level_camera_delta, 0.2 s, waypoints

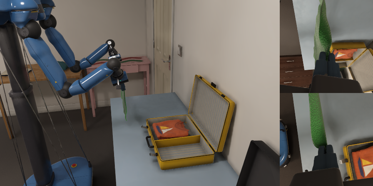R -124 521 1287, 13 84 53, 96 -24 14, 3. L -181 522 1649, 29 84 -47, 96 -24 15, 5. Base. Camera 831, -1 40 92, 100 4 0

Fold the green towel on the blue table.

R500500498500500500498 L500500500500500500497 B497541500
